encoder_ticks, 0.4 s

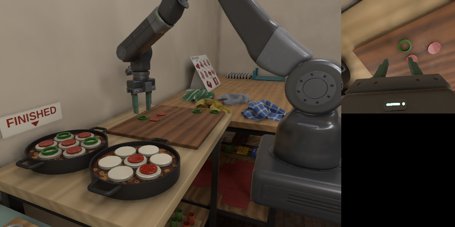R joints 9 52 71 0 57 9, 629 -153 69, 0 1 -100, -31 -95 0, 55. Torso joints 508. Base. Camera 140 616 320, 41 -87 -29, -91 -42 -1
2148,2642,2852,2051,2699,2149,55,508,0,0,2048

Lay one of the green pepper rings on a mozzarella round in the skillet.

2178,2698,2783,2049,2710,2120,55,508,0,0,2048
